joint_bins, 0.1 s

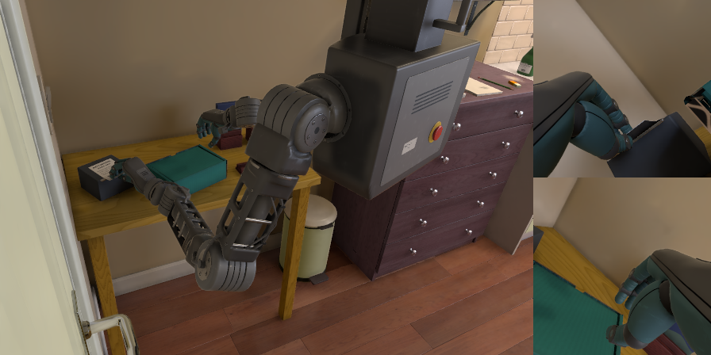R joints 47 13 -72 102 -7 -84 72, 550 59 152, 37 0 -93, 93 4 37, 31, tips 15 24 124, 21 69 125, 4 70 125, -13 69 122. L joints 1 24 -19 90 -94 -36 111, 623 318 86, 84 26 -47, -47 -6 -88, 0, tips 15 -40 124, 21 -53 125, 4 -52 125, -13 -49 122. Torso joints 426. Base. Camera -390 755 752, 58 -61 -53, -69 -72 7

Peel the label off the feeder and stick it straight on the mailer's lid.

128 128 128 128 128 128 128 80 128 128 128 128 128 128 128 128 128 128 128 128 126 127 133 139 140 132 112 0 128 128 128 128 128 128 128 128 128 128 128 128 128 128 128 128
